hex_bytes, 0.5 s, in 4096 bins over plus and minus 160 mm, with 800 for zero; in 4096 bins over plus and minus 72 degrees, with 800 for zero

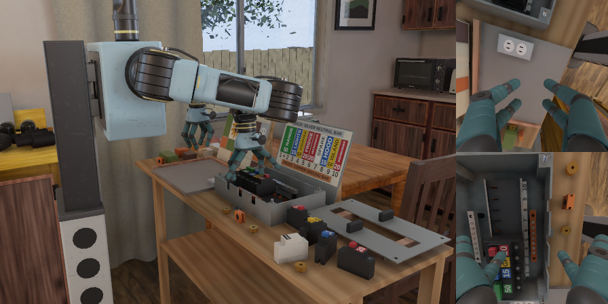R 65 394 1181, 8 99 -12, -86 0 -51, 112, tips 19 -92 115, 19 93 115, -19 51 131, -19 -52 131. L -113 350 1409, 0 100 0, -70 0 -72, 35, tips 19 25 131, 19 -26 131, -19 -25 131, -19 25 131. Base. Camera 497, 0 26 96, 100 2 0

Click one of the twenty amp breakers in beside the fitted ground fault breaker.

7DC7D58F18008008000008008008008008008008008008008008008007FE8067FD800800800AFF800800800800800800800800800800800800800800800
